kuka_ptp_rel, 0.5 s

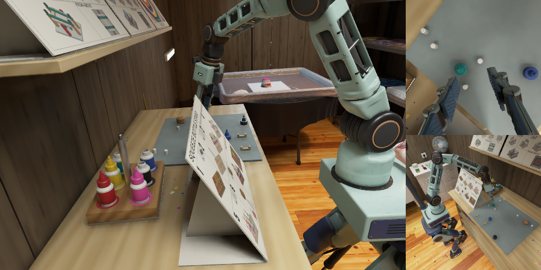R joints -11 25 -61 98 32 57 -23, 473 -310 1019, 25 -14 -96, -58 -81 -4, 48. Torso joints 277. Base. Camera 432 651 1342, 4 -92 -40, -100 -1 -7

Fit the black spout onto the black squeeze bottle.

PTP_REL {A1 15.90, A2 0.71, A3 2.75, A4 3.71, A5 6.68, A6 -4.07, A7 -17.97}
